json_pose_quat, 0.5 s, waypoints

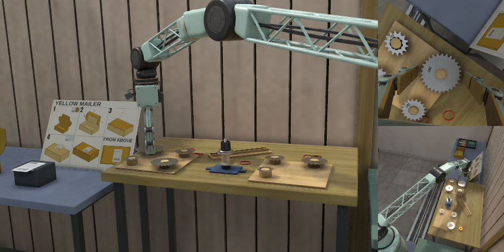R 989 -533 43, 0 0 -100, 45 -89 0, 129. Base. Camera 228 912 463, 37 -90 -21, -93 -37 -4
{"arm": {"position": [0.989, -0.533, 0.043], "rotation": [0.000, 0.973, 0.230, -0.001], "gripper": 0.129}, "base": [0.000, 0.000, 0.000]}

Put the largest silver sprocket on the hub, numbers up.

{"arm": {"gripper": 0.100}}
